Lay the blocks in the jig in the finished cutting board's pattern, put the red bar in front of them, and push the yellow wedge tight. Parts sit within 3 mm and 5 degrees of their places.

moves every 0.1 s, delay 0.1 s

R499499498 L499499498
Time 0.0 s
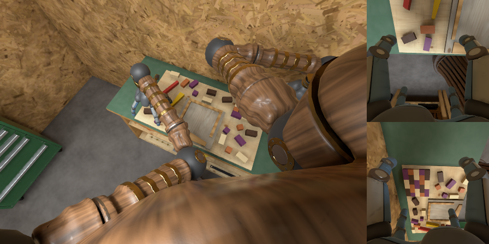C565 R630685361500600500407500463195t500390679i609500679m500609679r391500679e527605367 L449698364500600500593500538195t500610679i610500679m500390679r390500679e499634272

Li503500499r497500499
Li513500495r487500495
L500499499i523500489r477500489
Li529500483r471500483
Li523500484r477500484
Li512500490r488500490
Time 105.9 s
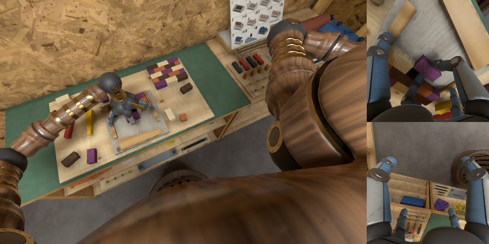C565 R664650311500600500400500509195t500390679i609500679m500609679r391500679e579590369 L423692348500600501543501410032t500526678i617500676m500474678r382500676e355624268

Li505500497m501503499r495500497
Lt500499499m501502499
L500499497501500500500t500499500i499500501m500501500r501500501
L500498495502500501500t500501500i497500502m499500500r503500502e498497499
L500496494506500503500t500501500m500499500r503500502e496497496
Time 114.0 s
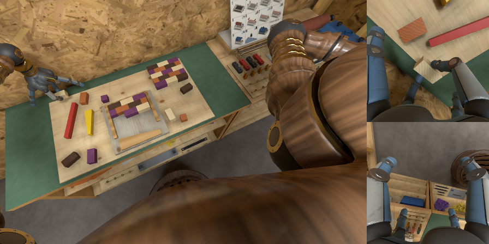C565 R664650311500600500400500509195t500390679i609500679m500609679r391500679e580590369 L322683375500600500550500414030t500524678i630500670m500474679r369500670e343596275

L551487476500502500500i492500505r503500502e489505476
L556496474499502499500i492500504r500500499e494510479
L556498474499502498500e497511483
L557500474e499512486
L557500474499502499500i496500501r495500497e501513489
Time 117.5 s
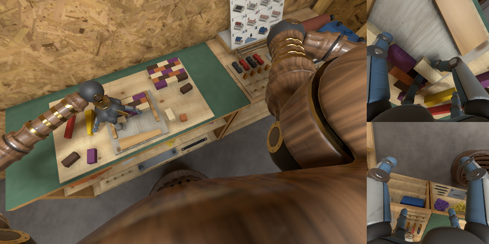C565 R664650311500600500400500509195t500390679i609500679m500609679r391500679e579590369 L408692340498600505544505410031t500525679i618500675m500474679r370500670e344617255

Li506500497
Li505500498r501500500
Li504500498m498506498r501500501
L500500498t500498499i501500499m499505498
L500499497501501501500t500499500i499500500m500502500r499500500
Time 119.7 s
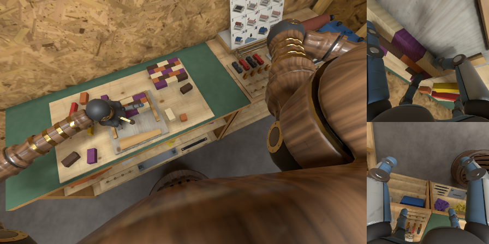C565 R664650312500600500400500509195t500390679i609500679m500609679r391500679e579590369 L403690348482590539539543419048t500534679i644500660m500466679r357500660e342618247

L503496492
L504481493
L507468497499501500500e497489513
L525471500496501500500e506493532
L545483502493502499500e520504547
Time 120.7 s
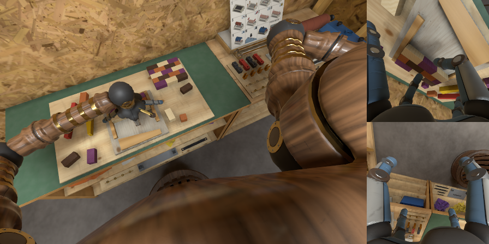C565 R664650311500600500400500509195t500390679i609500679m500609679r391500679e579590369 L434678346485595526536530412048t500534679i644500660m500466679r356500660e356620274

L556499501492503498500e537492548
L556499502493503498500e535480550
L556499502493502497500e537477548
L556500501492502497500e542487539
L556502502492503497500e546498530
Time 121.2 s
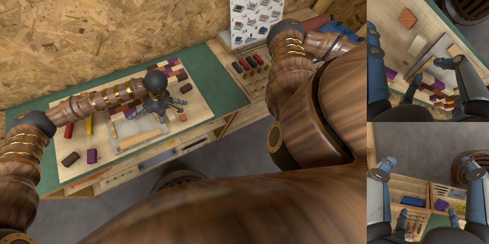C565 R664650311500600500400500509195t500390679i609500679m500609679r391500679e578590369 L465678347489599512533515407048t500534679i644500660m500466679r356500660e376615300

L554509501493503497500e547504522
L549516501494502497500e544507516
L534525501496501497500e531510506
L516529500498501498500e517512499
L504520499
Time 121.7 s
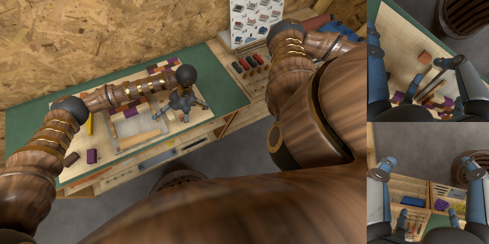C565 R663650311500600500400500509195t500390679i609500679m500609679r391500679e578590369 L492685348493600498530501405048t500534679i644500660m500466679r356500660e399617311

L499508499
hold
hold
hold
L499510499500498500500
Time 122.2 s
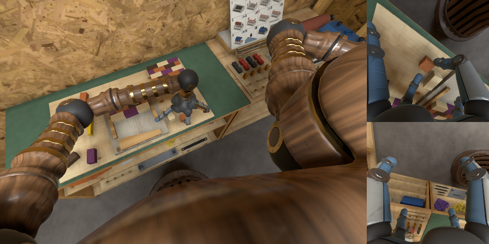C565 R663650311500600500400500509195t500390679i609500679m500609679r391500679e578590369 L493690348494600498529500404048t500534679i644500660m500466679r356500660e401619310

L499519499500497500500
L499516499
L499506499
hold
hold
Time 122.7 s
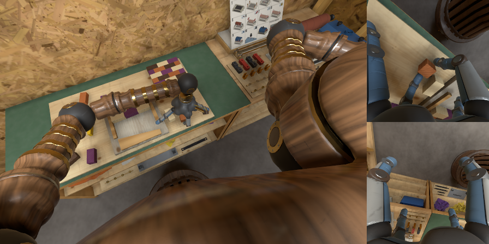C565 R663650311500600500400500509195t500390679i609500679m500609679r391500679e578590369 L493696348494600498532500405048t500534679i644500660m500466679r356500660e402622308

hold
L499501499t500495500i502500498m500506500r498500498
Lt500489500m500511500
L499501499t500488500m500512500
Lt500493500i503500497m500507499r497500497
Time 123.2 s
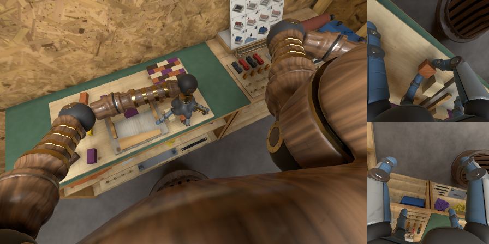C565 R663650311500600500400500509195t500390679i609500679m500609679r391500679e578590369 L493697348494600498532500405034t500526679i643500661m500473679r357500661e402623308

Lt500497497i502500498m500507496r498500498
Lt500493494i499500501m500513492r501500501
Lt500489493i495500504m500518490r505500504
L500496499i493500506r507500506
L499478499i492500506r508500506e498490506
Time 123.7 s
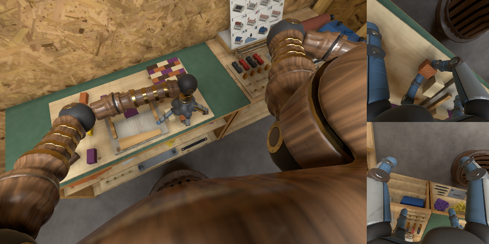C565 R663650311500600500400500509195t500390679i609500679m500609679r391500679e578590369 L493697348494600498532500405030t500525678i639500664m500475678r361500664e402623308

L494461497i493500505r507500505e492484508
L478457494500499499500i496500503r504500503e477486501
L460464490500498499500e462491490
L446477487500497499500e452496479
L439489485500497499500t500488494i499500500r500500499e449499471
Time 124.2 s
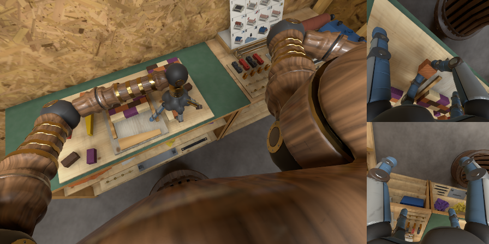C565 R663650311500600500400500509195t500390679i609500679m500609679r391500679e578590369 L481679346495600499533501406030t500525678i630500671m501475678r370500671e391617307

L437496484500498499500e449500465
L438499484500498499500r501500500e451500461
L438500485500497500500i495500502r507500504e454498459
L438501485499497500500i494500503r508500505e456496457
L437501485499497499500i493500504m499516492r507500504e458494454
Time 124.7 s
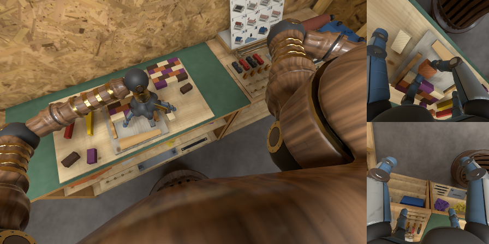C565 R664650311500600500400500509195t500390679i609500679m500609679r391500679e579590369 L449678338498600500538501407030t500525678i625500673m501475678r375500673e363617287

L437501484500497499500i493500503r504500502e461493451
L438501484500497500500e465491450
L440502485500498500500e471491452
L450508487500498499500i498500501m500516492r502500501e479494459
L464513490e487497470
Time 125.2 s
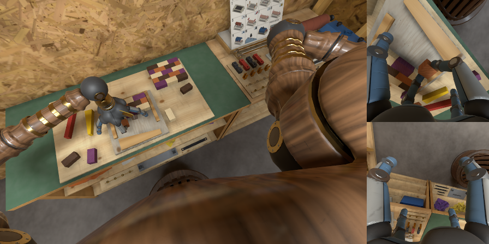C565 R664650311500600500400500509195t500390679i609500679m500609679r391500679e579590369 L416679330500600501542501409030t500525678i617500676m500475678r380500676e343614259

L480510495
L493504498
L500501499
hold
hold
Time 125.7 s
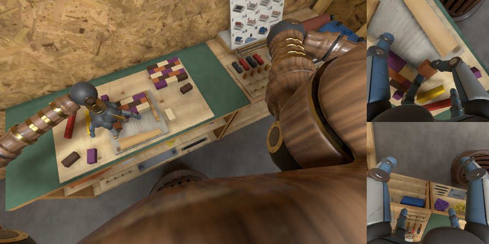C565 R664650312500600500400500509195t500390679i609500679m500609679r391500679e579590369 L409683329500600500543500410030t500525678i616500677m500475678r382500676e339613250

hold
L497511498502500501500t500491496m501513494r501500500
L496522497505500503500t500493497m501510495
L497522497t500494497m500508496r501500500
L498515498t500495498m500507497r502500500
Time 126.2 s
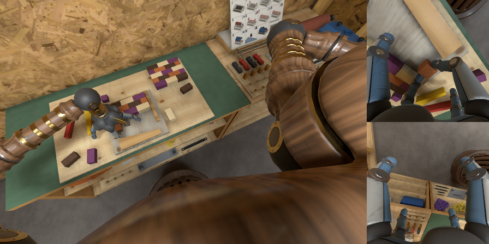C565 R664650311500600500400500509195t500390679i609500679m500609679r391500679e579590369 L408689328498600504543505410031t500526678i616500677m501475678r383500677e340615248

L497509499i501500499m500506497r500500499
L496505498t500496498i503500498r497500499
Li505500498m500505498r495500498
Li506500497r494500498
Li506500497r495500497
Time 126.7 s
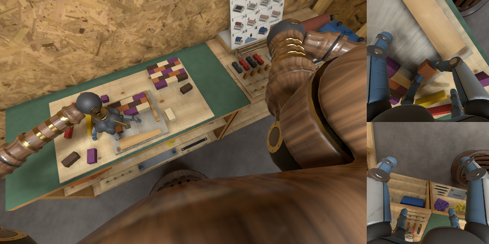C565 R664650312500600500400500509195t500390679i609500679m500609679r391500679e579590369 L407693328498600505543505410032t500525678i620500675m501474679r381500675e340617246

Lt500497499i505500497m499506498r495500497
Lt500498499i503500499m499504498r497500499
L500498498501499500500t500499500i499500501m500502500r501500501
L501497497502499501500t500501500i497500502m500499500r503500502
L501497496505500502500t500501500
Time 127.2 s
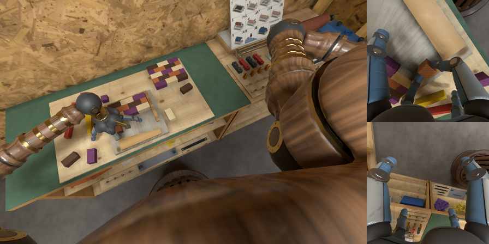C565 R664650311500600500400500509195t500390679i609500679m500609679r391500679e579590369 L407692328497600506543506410033t500526679i624500673m501473680r376500673e340617245

L502496496508500503500t500502499i498500501m500498499
L503495496512500506500t500502500m500498500e497499490
L503495498515500507500t500506500i504500498m500494500r496500498
L500495505515500507500i514500492r487500492
L496497512512500505500i516500489r485500490
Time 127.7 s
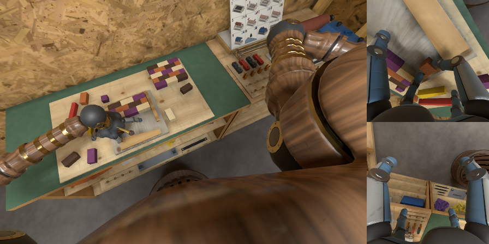C565 R664650312500600500400500509195t500390679i609500679m500609679r391500679e579590369 L408690328488596525542528413042t500531678i624500673m501469679r375500673e340617241

L491500518510500504500i514500490m499499500r487500491
L488502521508500504500t500501501i511500491r489500491
L490501515505500503500i508500493r492500493
L494500507503500501500i505500496
Li503500498r497500497
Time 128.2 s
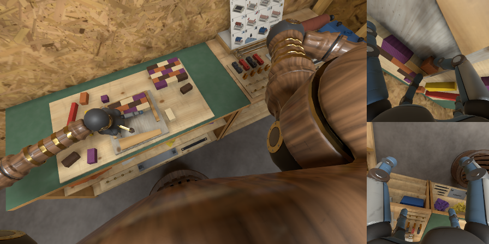C565 R664650312500600500400500509195t500390679i609500679m500609679r391500679e579590369 L404690337481591538539542418048t500534679i644500659m500466679r357500660e340618240

hold
Lt500500499r499500499
hold
Lt500499499
L501499495e498497502
L502495491e498497500
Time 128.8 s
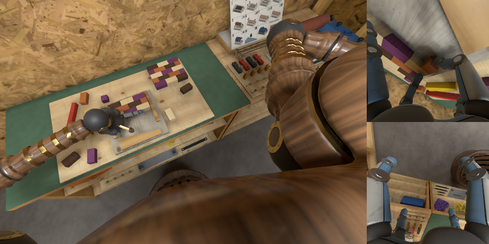C565 R664650312500600500400500509195t500390679i609500679m500609679r391500679e579590369 L403690337481590539539543419048t500534679i646500658m500466679r355500658e340618239

L500480491e495493499
L494467491499499498500e492487496
L478471480495495496500e486482479
L462484468493492493500e485481458
L454493461492491492500e487481446
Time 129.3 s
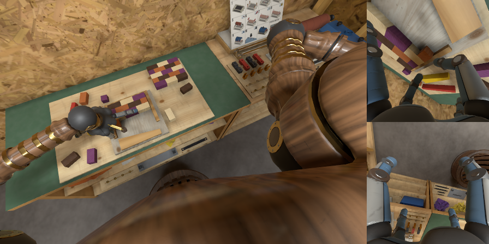C565 R664650311500600500400500509195t500390679i609500679m500609679r391500679e579590369 L398679329483592534545538419047t500533678i646500658m500466679r355500658e336613235

L453497459491490492500e490481446
L453499459490490492500e494481450
L454500460490490493500e496481454
L454500460490489494500e498481458
L454502461490489494500e500482463
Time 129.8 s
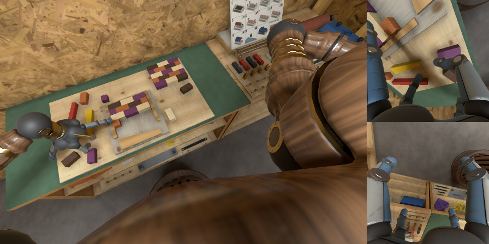C565 R664650312500600500400500509195t500390679i609500679m500609679r391500679e579590370 L373678308492598516563517425047t500533678i646500658m500466679r355500658e332602206

L455509462490490494500e502486468
L459516464491491495500e504491475
L472525474493494497500
L485530486496496499500
L494522495498498500500
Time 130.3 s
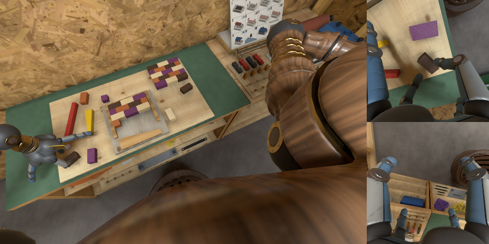C565 R664650312500600500400500509195t500390679i609500679m500609679r391500679e579590370 L354687290500600501575500434047t500533678i646500658m500466679r355500658e334597189

L499508498
hold
hold
hold
L500500500
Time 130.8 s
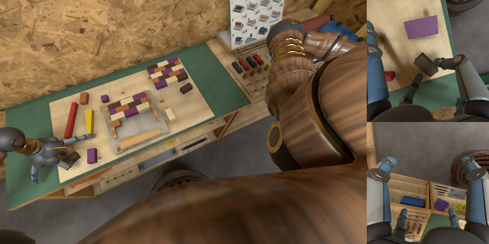C565 R664650312500600500400500509195t500390679i609500679m500609679r391500679e579590370 L353691289500600500576500435047t500533678i646500658m500466679r355500658e335599189

L500502500
L500510500500502500500
L500517499500503500500
L500514499
L500506499
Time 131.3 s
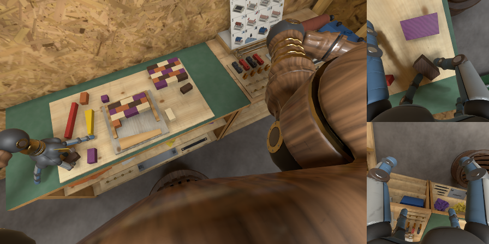C565 R664650312500600500400500509195t500390679i609500679m500609679r391500679e579590370 L353696289500600500574500433047t500533678i646500658m500466679r355500658e335601190

hold
L500500499
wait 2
L501500499t500498501m500504500
L501501499t500493501m500509500
Lt500489500m500513499
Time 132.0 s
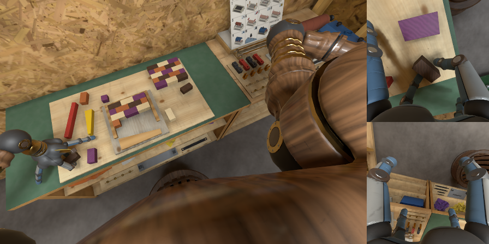C565 R664650312500600500400500509195t500390679i609500679m500609679r391500679e579590370 L353697290500600500574500433044t500532679i646500658m500468679r355500658e335602190

Lt500487499m500513499
Lt500497498m500506497r500500501
Lt500493495i497500503m500512493r504500504
Lt500489493i493500506m500518489r508500506
L500497500t500488493i491500508r508500506
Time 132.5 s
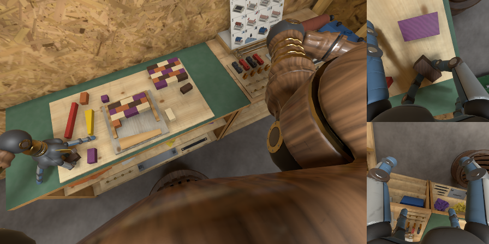C565 R664650312500600500400500509195t500390679i609500679m500609679r391500679e579590370 L353697290500600500574500433031t500526679i644500659m500475679r356500660e335602190

L500480500t500487494i492500506m500518491r508500506
L503463501i491500506m500517491r508500506e492481502
L517458509500503500500i494500504r508500505e489482513
L531463520500506500500i498500501r508500505e488490529
L542476528500507500500r508500505e490501543
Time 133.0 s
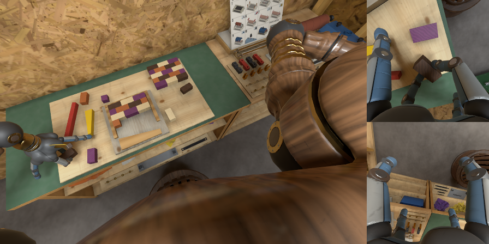C565 R664650312500600500400500509195t500390679i609500679m500609679r391500679e579590370 L358683293500600500572500431030t500526679i626500673m500476679r370500669e333597192

L548488532500508500500r508500505e493508552
L550496533500508500500r509500505e496511557
L550499532500508500500i505500497r508500504e500513559
L550500532500508500500e504513560
L550500532500508499500e508513561
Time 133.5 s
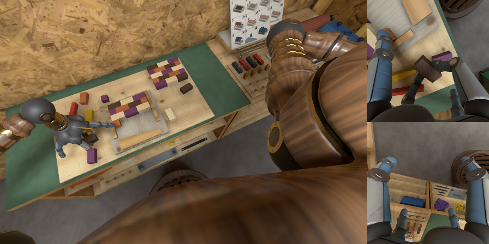C565 R664650312500600500400500509195t500390679i609500679m500609679r391500679e579590369 L384678310499600500561500421030t500525679i625500674m500476679r382500676e329600218

L550499532500508499500e512512561
L550499532501509500500e516511561
L549501532501509500500e519509560
L547503531501508499500e522508556
L539508526501506499500e522509544
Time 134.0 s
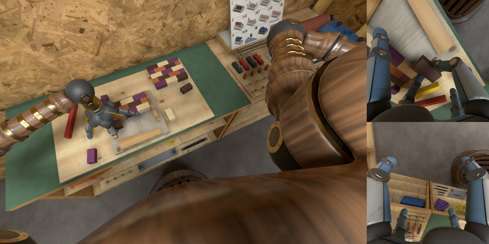C565 R664650312500600500400500509195t500390679i609500679m500609679r391500679e579590369 L411678329499600499548500412030t500525679i629500671m500476679r383500677e336605252

L529512518501505500500e518509530
L514510508e510506514
L503504501
hold
L499500498501500499500
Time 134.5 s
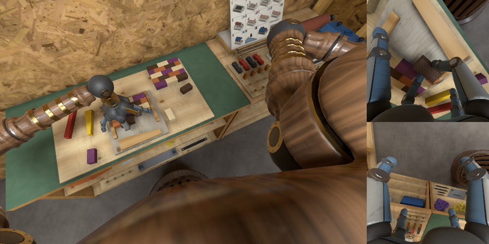C565 R664650311500600500400500509195t500390679i609500679m500609679r391500679e579590369 L421683336499600500543500410030t500525679i629500671m500476679r383500677e344609266

hold
L499499499
L499499499
hold
L498506498501500501500t500490495m500514493r502500501
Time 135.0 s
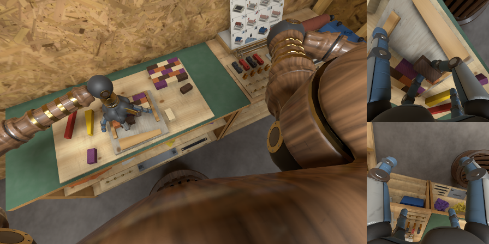C565 R664650311500600500400500509195t500390679i609500679m500609679r391500679e579590369 L421683336500600500543500410030t500525679i629500671m500476679r383500677e343609266

L497516498504500502500t500491496m500511495
L496522498505500502500t500493497m500509496
L496519498t500494497m500508496
L496512498i501500499r499500499
L497506498i502500498m500507497r496500498
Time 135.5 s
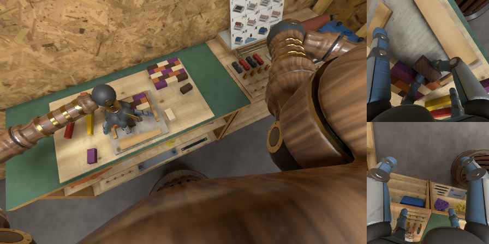C565 R664650311500600500400500509195t500390679i609500679m500609679r391500679e579590369 L419692336497600505543506410031t500526679i629500671m500475679r385500677e344613263

L497502498t500495498i503500497r494500497
Li506500496m499507497r494500497
Li508500495m498506497r494500497
Lt500495498i508500494r495500497
Lr496500498
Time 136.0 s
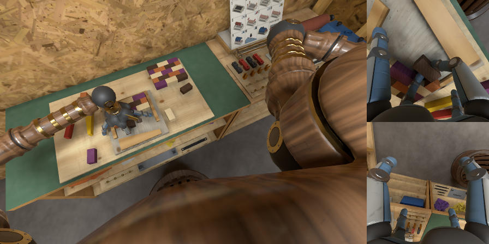C565 R664650311500600500400500509195t500390679i609500679m500609679r391500679e579590369 L419693335498600505543506410032t500526679i631500670m501475679r377500674e344613261

L500499498t500498499i501500500m499503499r499500500
L501498497501500500500t500500499i497500502m500500501r503500501
L501497496503500501500t500501500i498500502m500499500
L501496496506500503500t500502500i498500502m500499499r502500501e498497499
L502495496510500505500t500502500i497500502m500498499e498498498
